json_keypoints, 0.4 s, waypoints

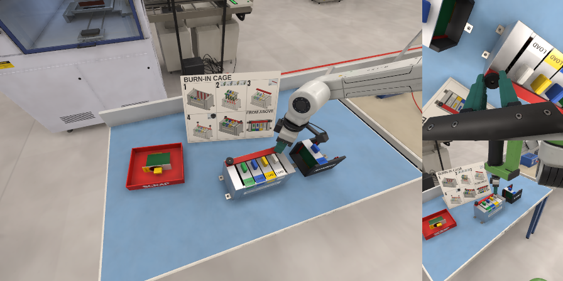R 767 -174 138, 0 0 -100, -66 75 0, 25. Base. Camera 512 173 649, 56 -17 -81, -29 -96 0
{"arm": {"points": [766.5, -173.9, 258.3, 781.6, -191.3, 138.3, 751.5, -157.5, 138.2]}, "base": [0.0, 0.0, 0.000]}

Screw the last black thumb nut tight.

{"arm": {"points": [766.0, -174.1, 259.0, 784.1, -195.4, 139.1, 747.9, -153.8, 139.0]}, "base": [0.1, 0.2, 0.000]}
